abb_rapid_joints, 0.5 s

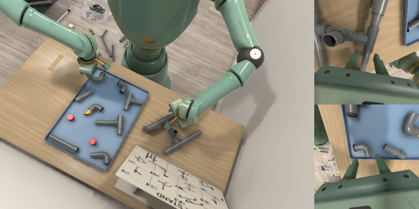R joints 105 60 -126 135 -132 80 -23, 328 -251 79, -3 -2 -100, 98 -19 -3, 50. L joints 88 27 -100 79 -110 91 -36, 504 130 57, -22 -11 -97, -83 -50 24, 42. Torso joints 290. Base. Camera 802 -47 921, -37 11 -92, -3 99 12
T_ROB_R: MoveAbsJ [105.3,59.5,-125.7,135.2,-131.9,80.5,-23.5], vmax, fine, tool0;
T_ROB_R: g_MoveTo 49.7;
T_ROB_L: MoveAbsJ [87.9,26.9,-100.1,78.6,-109.7,90.6,-36.0], vmax, fine, tool0;
T_ROB_L: g_MoveTo 41.9;
Set_torso [290.2];
Set_base [0.0,0.0,0.0];

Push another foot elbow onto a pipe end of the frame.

T_ROB_R: MoveAbsJ [105.3,59.5,-125.6,135.1,-131.6,80.5,-23.7], vmax, fine, tool0;
T_ROB_L: MoveAbsJ [92.6,26.9,-100.4,73.8,-108.1,94.6,-42.3], vmax, fine, tool0;
T_ROB_L: g_MoveTo 49.9;
